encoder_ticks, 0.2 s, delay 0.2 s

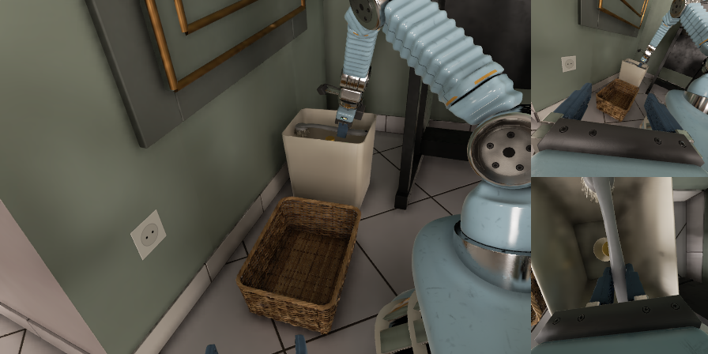R joints 34 37 -43 98 -130 -16 -89, 296 -728 255, 13 -37 -92, -31 -90 32, 24. L joints 19 32 -2 124 67 71 25, 437 105 425, 11 -99 -13, -99 -12 6, 94. Torso joints 63. Camera 347 328 837, 17 -80 -57, -99 -11 -13
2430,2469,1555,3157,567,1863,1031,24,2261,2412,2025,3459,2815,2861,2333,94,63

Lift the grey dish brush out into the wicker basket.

2438,2474,1541,3130,561,1795,1052,0,2261,2412,2025,3459,2815,2861,2333,94,63
